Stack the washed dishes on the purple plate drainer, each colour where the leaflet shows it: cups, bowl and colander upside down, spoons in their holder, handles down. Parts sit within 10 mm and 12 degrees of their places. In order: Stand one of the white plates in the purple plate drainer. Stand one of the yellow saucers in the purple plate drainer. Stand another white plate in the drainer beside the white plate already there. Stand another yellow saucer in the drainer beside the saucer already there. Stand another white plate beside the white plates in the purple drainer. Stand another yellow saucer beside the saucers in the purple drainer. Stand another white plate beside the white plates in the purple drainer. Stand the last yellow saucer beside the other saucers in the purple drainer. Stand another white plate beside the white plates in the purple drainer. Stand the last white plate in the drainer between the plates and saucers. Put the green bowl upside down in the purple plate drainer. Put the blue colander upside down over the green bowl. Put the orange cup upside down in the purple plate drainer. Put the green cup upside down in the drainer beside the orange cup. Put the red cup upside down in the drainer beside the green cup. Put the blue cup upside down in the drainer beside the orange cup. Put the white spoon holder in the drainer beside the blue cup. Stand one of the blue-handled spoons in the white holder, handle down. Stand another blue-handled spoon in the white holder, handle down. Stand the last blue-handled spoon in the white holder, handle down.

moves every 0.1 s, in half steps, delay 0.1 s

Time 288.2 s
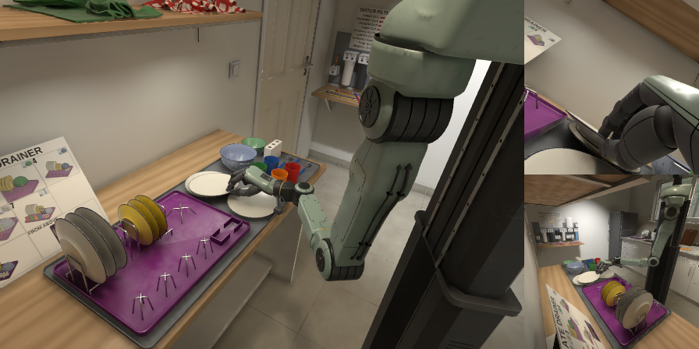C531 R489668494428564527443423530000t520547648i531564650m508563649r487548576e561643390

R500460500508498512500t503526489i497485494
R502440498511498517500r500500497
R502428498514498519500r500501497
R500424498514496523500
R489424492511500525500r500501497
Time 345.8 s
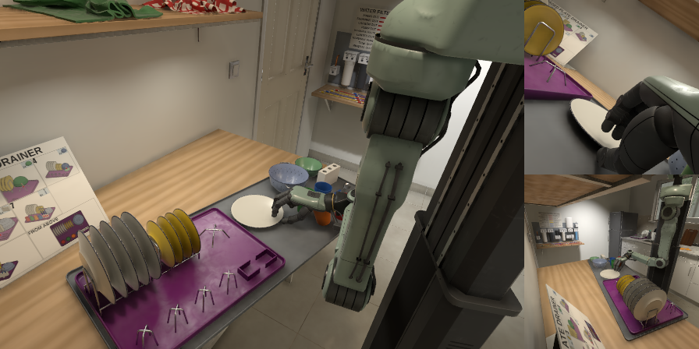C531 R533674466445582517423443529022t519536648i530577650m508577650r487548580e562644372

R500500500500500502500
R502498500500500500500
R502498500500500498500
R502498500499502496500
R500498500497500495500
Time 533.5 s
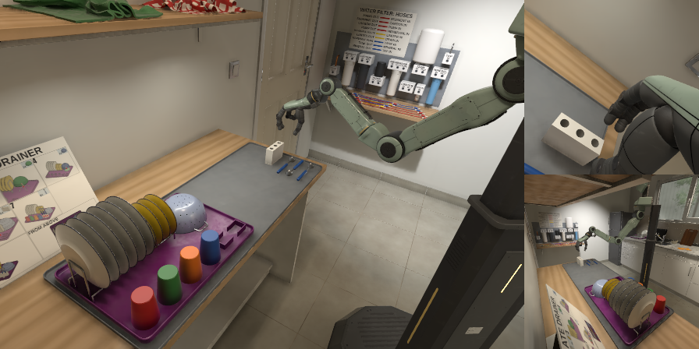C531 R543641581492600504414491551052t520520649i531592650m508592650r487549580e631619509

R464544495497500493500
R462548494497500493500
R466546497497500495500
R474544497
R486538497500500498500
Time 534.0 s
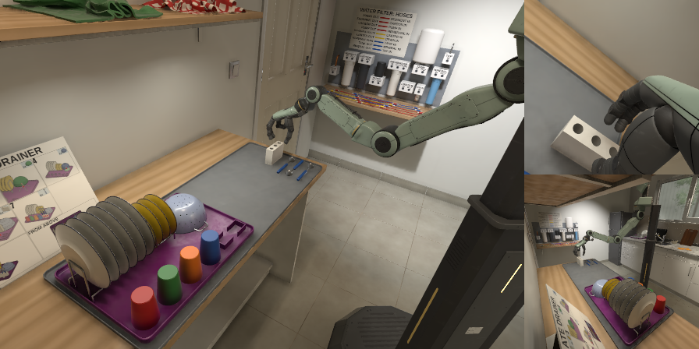C531 R533654580498600501413497550052t520520649i531592650m508592650r487549580e625615510

R495534497
R498530500
R500528500
R500520500
R500512500
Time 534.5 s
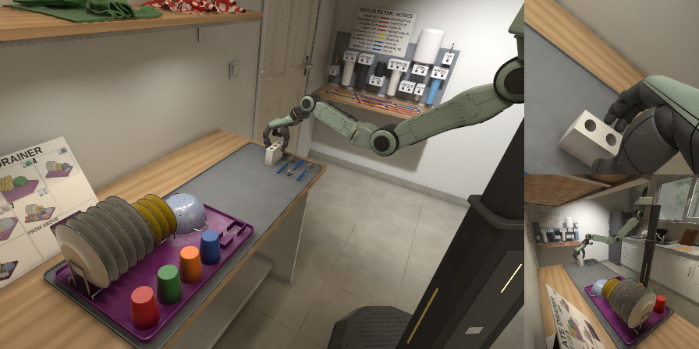C531 R531663579499600501413498550052t520520649i531592650m508592650r487549580e624614510

hold
hold
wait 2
Rt500502500i500498500m500498500
Rt500505500i500495500m500495500
Rt500505500i500495500
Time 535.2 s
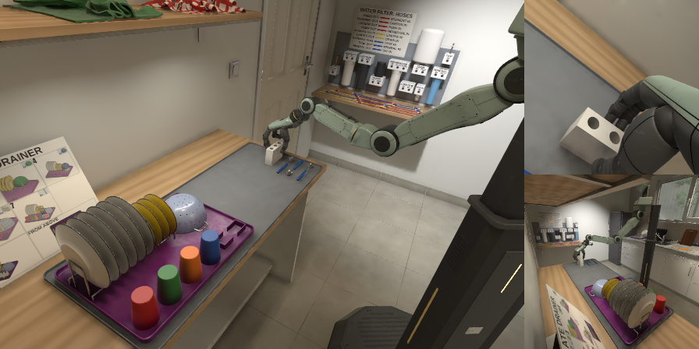C531 R531665579499600501413498550052t520521649i531591650m508591650r487549580e624615509

Rt500505500i500495500m500495500
Rt500504500i500495500m500495500
Rt500504500i500495500m500495500
Rt500504500i500495500m500495500
Rt500504500i500495500m500495500
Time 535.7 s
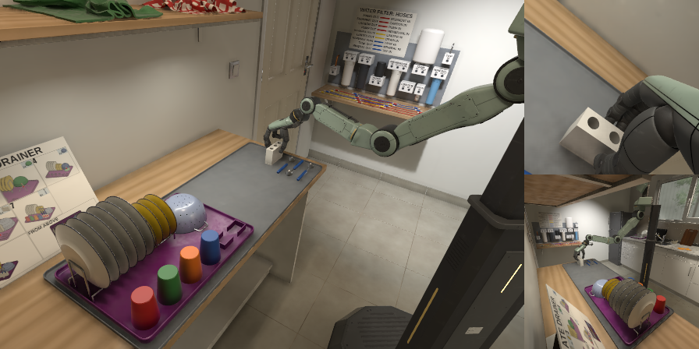C531 R531665579499600501413498550037t520528649i531583650m508583650r487549580e624615509

Rt500504500i500494500m500495500
Rt500503499i500498499m500499499
Rt500510497i499496498m500497498r500500498
Rt501518495i499493497m500494497r500500496
R500498500t501519495i499491498m500492497
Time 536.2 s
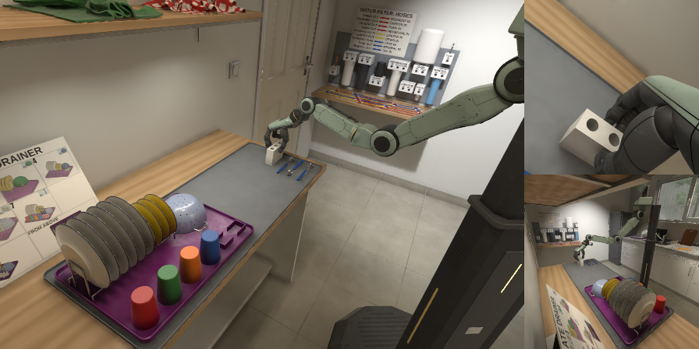C531 R531665579499600501413498550031t520530649i531580650m508580649r487549579e624615509

R500490500r500500496
R500478500t502517496r500500497
R500464498i498491498r500500497
R498452491498500500500r500501497
R489456471
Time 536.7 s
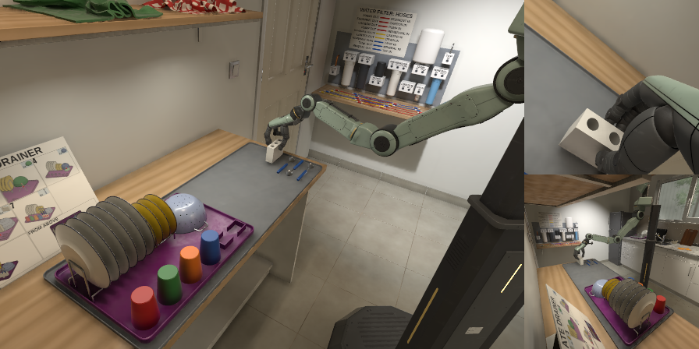C531 R531660579498600502413498550029t519532648i531579650m508580649r487549573e624614509

R482466447499500496500r500501497
R475482421497500493500
R467490401497500493500r500501497
R465498389499500494500
R466500385
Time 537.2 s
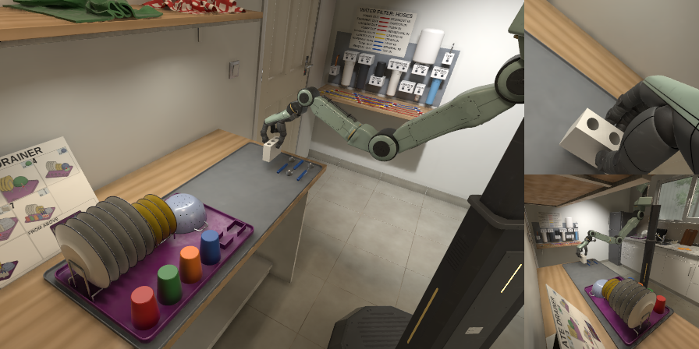C531 R526652562502600500414502550029t520532648i530579650m508580649r486550569e620616502

R466498385500500498500
R466498385500500498500
R468498385500500498500
R468500385
R468498385502502502500
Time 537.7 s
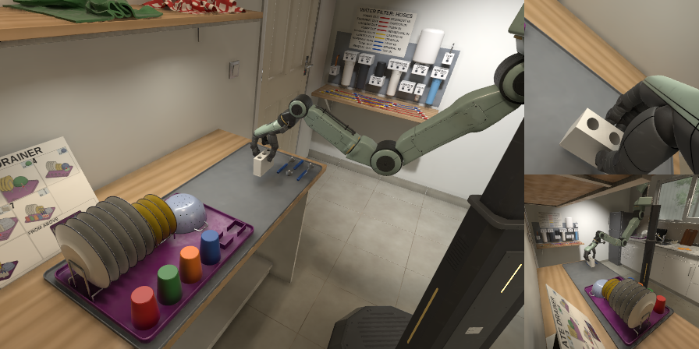C531 R516652530504600501414503551029t520532648i530579650m508580649r486551568e617621486

R470496386504502503500
R470496386503500505500
R470496386501500506500
R472498386501500506500
R472496384502498509500
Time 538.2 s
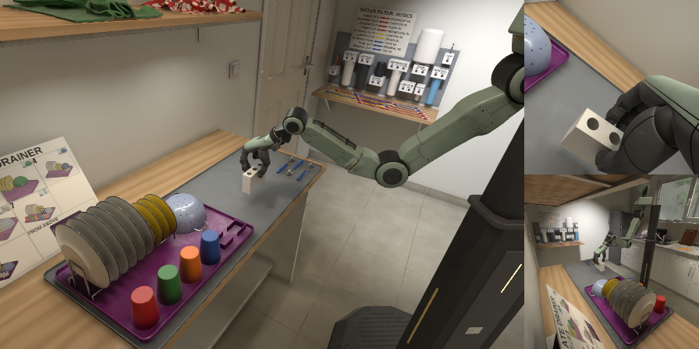C531 R507651498500600503415499552029t520532648i530579650m508580649r486551568e615623471

R472496384502498511500
R474496385502498511500
R474496385502498513500
R476498387499498514500
R479500394500498512500
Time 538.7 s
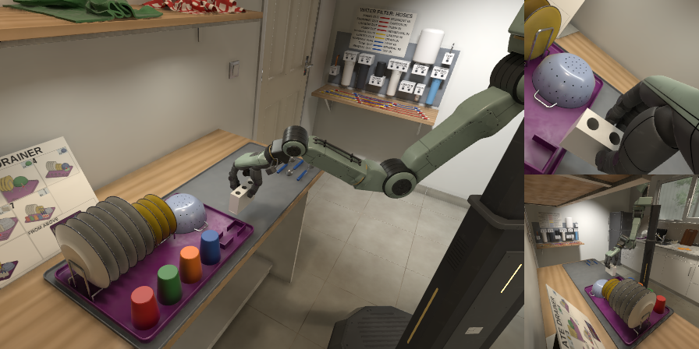C531 R499651466491599506415489551029t520532648i530579650m508580649r486551568e614623456

R481500404498498512500
R486500428498498510500
R493500456499498506500
R496500479
hold
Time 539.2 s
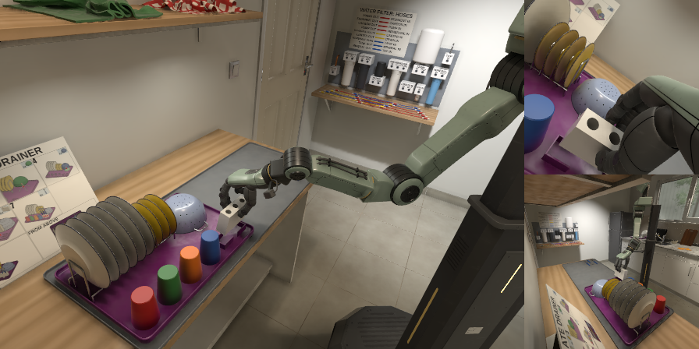C531 R493651443481598505415481550029t520532648i530579650m508580649r486551568e614621447

hold
hold
R502504500
R502510500498500502500
R500518500
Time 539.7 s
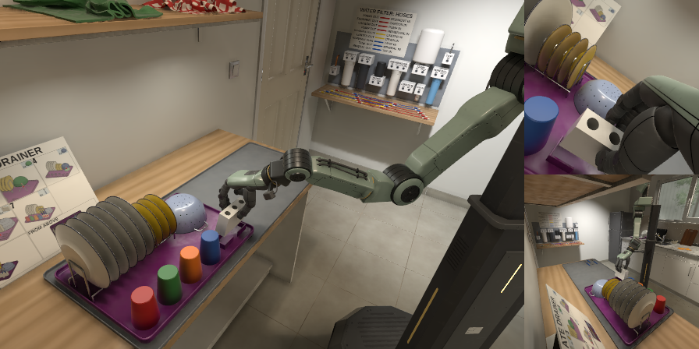C531 R493651442481598505415481549029t520532648i530579650m508580649r486551568e614621447

R500522500498500500500
R500522500
R500520500498502500500
R502514500
R502506502
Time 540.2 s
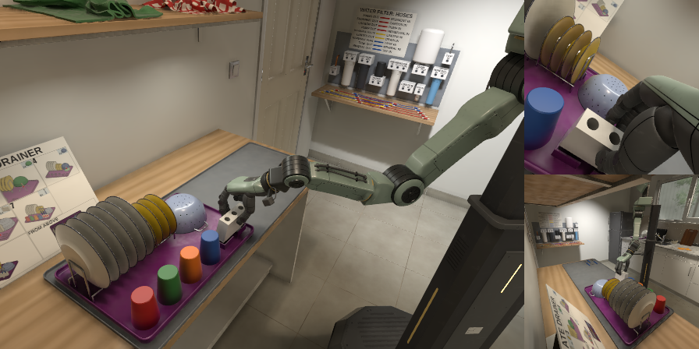C531 R493657442481598503415482550029t520532648i530579650m508580649r486551568e615622447

R503504505
R503504505
R502506502502500498500
R500502500504500499500
R499500496505500497500
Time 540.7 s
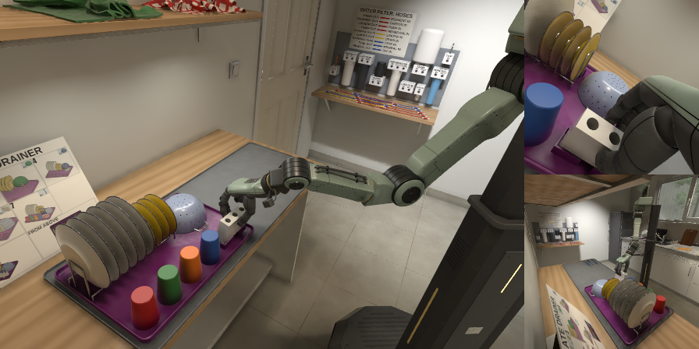C531 R494659443482598503416482551029t520532648i530579650m508580649r486551568e615622447

R499500496505500497500
R501500496504502499500
R503500496502502498500
R501500496501500496500
R498500498497500493500
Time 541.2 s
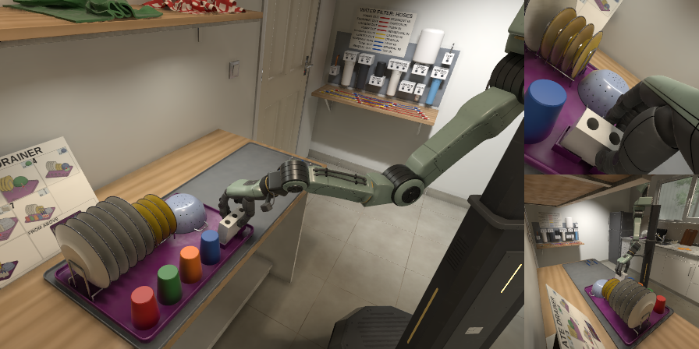C531 R494659442484598507416482551029t520532648i530579650m508580649r486551568e614621446

R496500501494500491500
R493502505493500486500
R491504506491500486500t503517496m499492498r500501499
R491504506493500486500
R493504505494500491500
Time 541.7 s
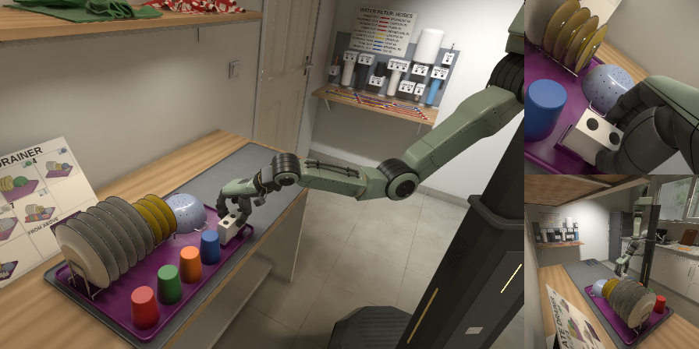C531 R492660442493600502414493551029t520532648i530579650m508580649r486551568e608616447

R496506501495500495500
R500508502498500498500
R500506502
R500506500
R500504500
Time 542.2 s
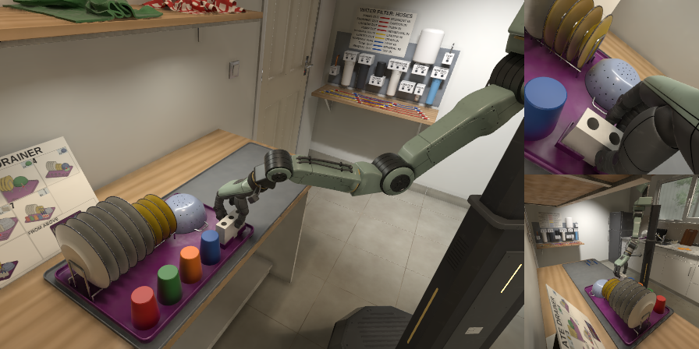C531 R491662443499600499414499551029t520532648i530580650m508579650r486552567e605613447

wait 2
Rt501509498i500495499m500496499
Rt499500500i500499500m500499500
Rt500499500i500501500m500501500
hold
Rt500499500i500501500m500501500
Ri500501500m500501500
Rt500495500i500506500m500506500r500500501
Rt500493500i500508500m500508500r500498506
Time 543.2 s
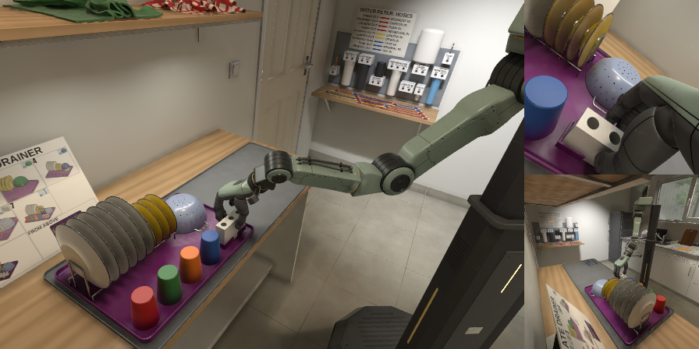C531 R491663443499600499414499551034t520529649i531582650m508582650r486552567e605613447

Rt500495500i500506500
Rm500503500r500499506
Rr500499506
Rr500499506
R500496500
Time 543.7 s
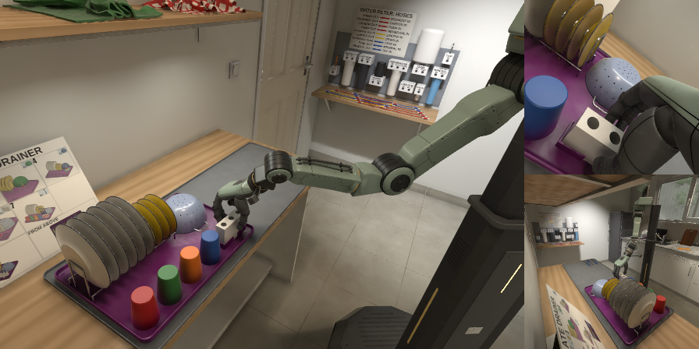C531 R491663443499600499414499551047t520523648i531589650m508589650r487549576e605613447

R500488500
R500476500r500500501
R500464500
R500456500
R500456500
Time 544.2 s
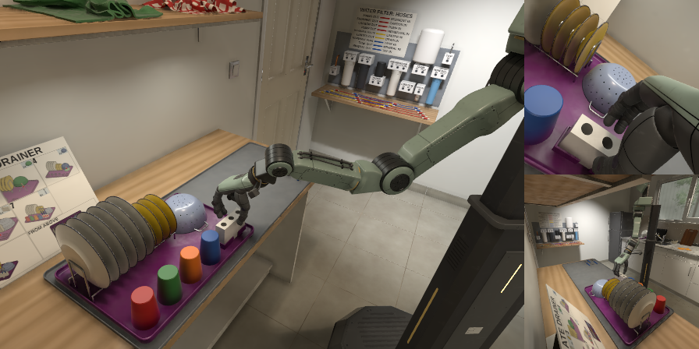C531 R491656443498600499414499551047t520523649i531589650m508589650r487549579e604613447

R500462500
R500474500
R500486500
hold
hold
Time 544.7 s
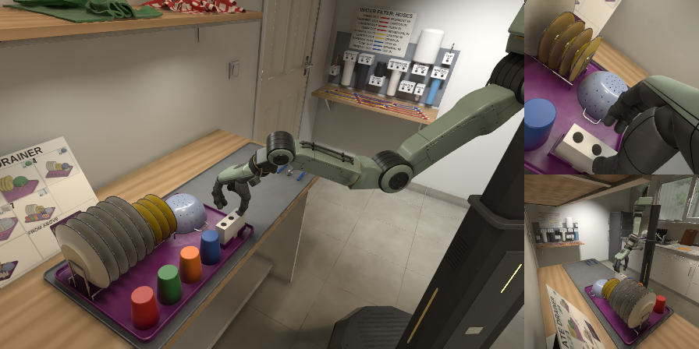C531 R491649443498600499414499551047t520523649i531589650m508589650r487549579e603611447

R502500500
hold
Rt500499500i500502500m500499500
Rt499492502i498511502m499490496
Rt499479502i495524502m498474476
Rt500471500i493526500m499466453
Rt501476498i491521497m501476448
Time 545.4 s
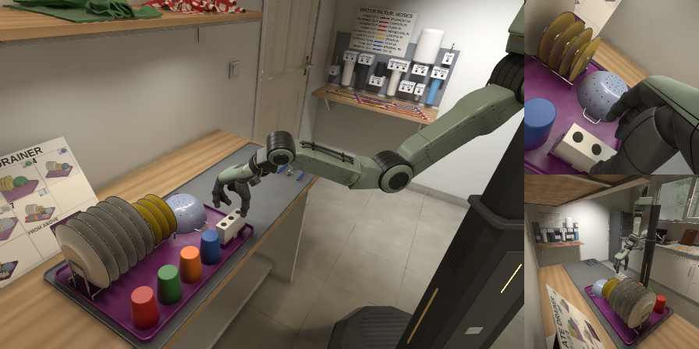C531 R491649443499600499414499551060t519509651i527607653m506569635r487549579e603611447

Rt501483497i494513496m502491467
Rt500492498i496508497m501498489
Rm500500496
Rm500500497
hold
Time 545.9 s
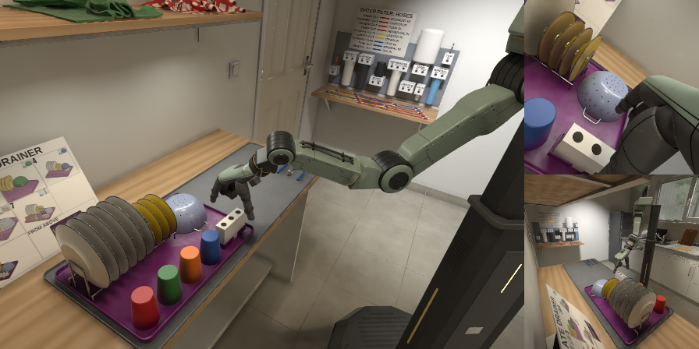C531 R491649443499600499414499551083t520487648i520625648m508552591r487549579e603611447

hold
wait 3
R507502518498500498500t500502501i500491502
R514506540495500493500t500506501i500488502
R524510572492502488500t500509501i500486501
R533512599491502486500t500511501i500489500
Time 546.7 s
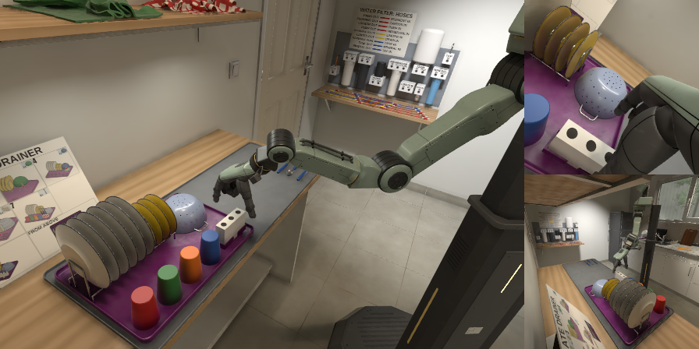C531 R493650447501600497414502551077t520489648i519617650m508552590r487549579e603612450

R542514615489500485500i500490500
R547516620487498485500t500506499i500490496
R549514622484498487500t500505498i500489490
R548512624486500489500t499507499i501490485
R549514622487500491500t500509499i502491484
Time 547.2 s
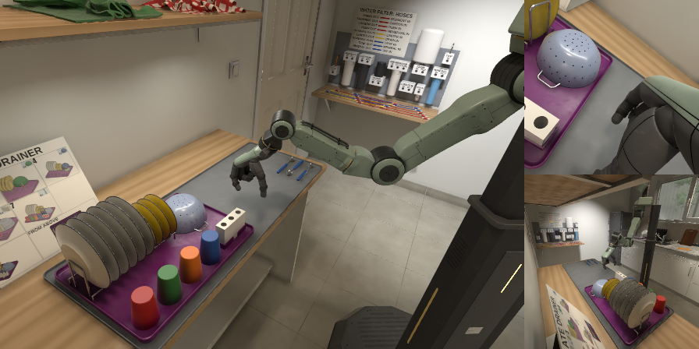C531 R505653477514598486415519550054t520502649i520598646m508552590r487549579e607617467

R551514623487500493500t500509495i502491490
R551512623486500497500t501510488i502491496
R551510621486500499500t502511482i501490499
R553510621487500502500t502511485i501493500
R555510623491500504500t501510491i500495500
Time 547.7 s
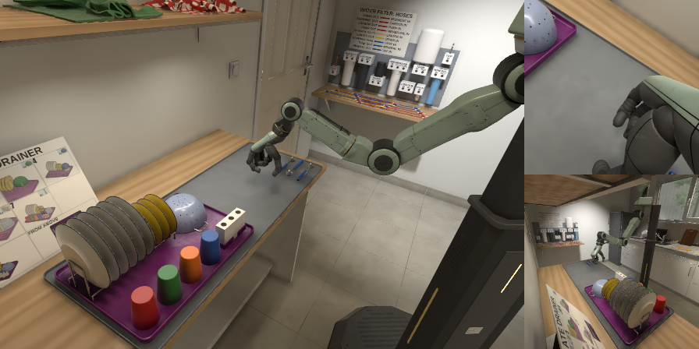C531 R520657511518594473416529546030t521519637i523583630m508552590r487549579e614618486

R555512621493502507500t501510497i501496500
R555510621492504511500t500508499i500497500
R555508621493506513500t500506500
R555508619495506513500t500502500
R553506611495506513500t500502500
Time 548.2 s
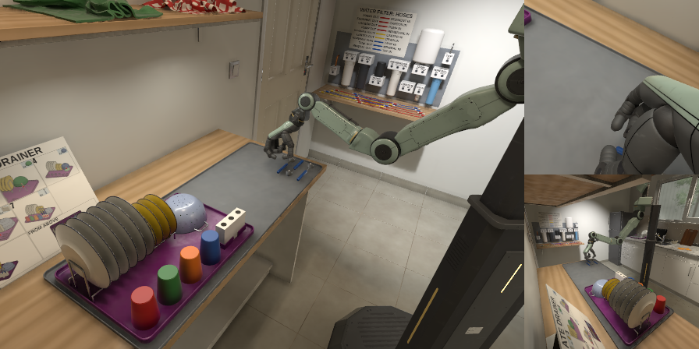C531 R535660545510593464415526545013t522533629i523577630m508552589r487549579e623618503

R549504600497508514500t500503500
R538504575500506510500t500500499i500498500
R523504546501504506500t501502499i501496499m500500498r500500498
R510500520t501500500i500499500m500500501r500499500
R503500507t500502500i500499499m500500499
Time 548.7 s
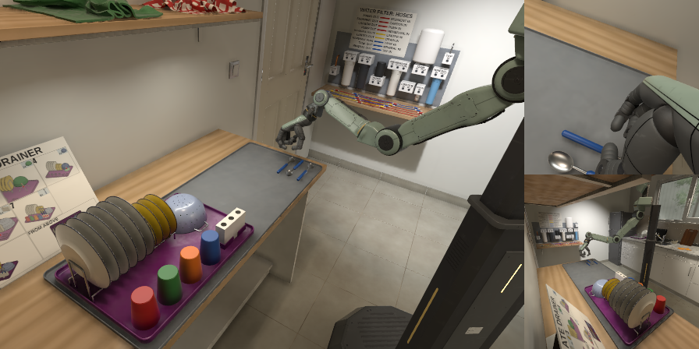C531 R546661568498592461415519549010t522535628i524575630m508552589r487549579e631616514

Rt499501501i499502501m500500501r500500501
hold
hold
R498506498i500501500
R499514496
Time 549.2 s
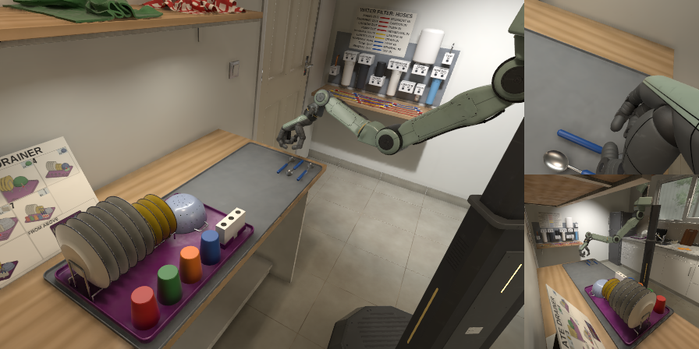C531 R546661569498592462415518549009t522537629i523576631m508552589r487548579e631615515

R497524493
R495534493
R496540491
R496544491
R496544491
